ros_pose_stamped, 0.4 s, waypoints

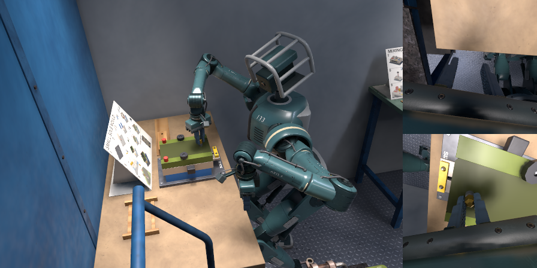R 380 -24 957, 0 -1 -100, 83 55 0, 16. L 254 416 985, 0 0 -100, -8 -100 0, 42. Base. Camera 404 1221 1818, -2 -83 -55, -99 8 -8
right_pose: {position: {x: 0.3801, y: -0.0235, z: 0.9567}, orientation: {x: 0.472, y: 0.882, z: -0.005, w: 0.004}}
right_gripper: {position: 0.0163}
left_pose: {position: {x: 0.2539, y: 0.4159, z: 0.9846}, orientation: {x: 0.999, y: -0.040, z: -0.001, w: 0.002}}
left_gripper: {position: 0.0424}
base: {forward: 0.0000, left: 0.0000, turn_left: 0.000}

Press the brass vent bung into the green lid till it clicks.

right_pose: {position: {x: 0.3809, y: -0.0229, z: 0.9404}, orientation: {x: 0.472, y: 0.882, z: -0.004, w: 0.002}}
right_gripper: {position: 0.0003}
left_pose: {position: {x: 0.2553, y: 0.4161, z: 0.9840}, orientation: {x: 0.999, y: -0.040, z: -0.002, w: 0.002}}
base: {forward: 0.0002, left: 0.0000, turn_left: 0.000}
